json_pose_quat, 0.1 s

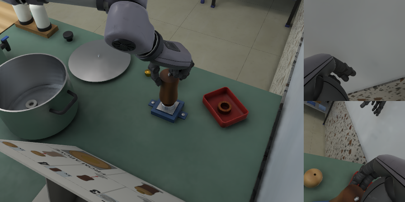R 371 -320 134, 0 0 -100, 81 58 0, 43, tips 15 18 124, 23 76 125, 5 75 125, -12 43 56, -28 39 51. L 637 -18 204, 0 0 -100, -100 0 0, 96, tips 15 12 123, 26 -105 124, 5 -106 125, -16 -106 122, -40 -102 103. Base. Camera 411 -810 644, -11 62 -78, 99 15 -2
{"right": {"position": [0.371, -0.320, 0.134], "rotation": [0.001, -0.456, -0.890, -0.002], "gripper": 0.043, "thumb": [0.015, 0.018, 0.124], "index": [0.023, 0.076, 0.125], "middle": [0.005, 0.075, 0.125], "ring": [-0.012, 0.043, 0.056], "little": [-0.028, 0.039, 0.051]}, "left": {"position": [0.637, -0.018, 0.204], "rotation": [0.000, -0.707, 0.707, 0.000], "gripper": 0.096, "thumb": [0.015, 0.012, 0.123], "index": [0.026, -0.105, 0.124], "middle": [0.005, -0.106, 0.125], "ring": [-0.016, -0.106, 0.122], "little": [-0.040, -0.102, 0.103]}, "base": [0.000, 0.000, 0.000]}

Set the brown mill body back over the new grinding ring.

{"right": {"position": [0.371, -0.320, 0.113], "rotation": [-0.001, -0.456, -0.890, -0.001], "gripper": 0.028, "thumb": [0.016, 0.035, 0.121], "index": [0.022, 0.067, 0.124], "middle": [0.005, 0.066, 0.123], "little": [-0.027, 0.039, 0.051]}}
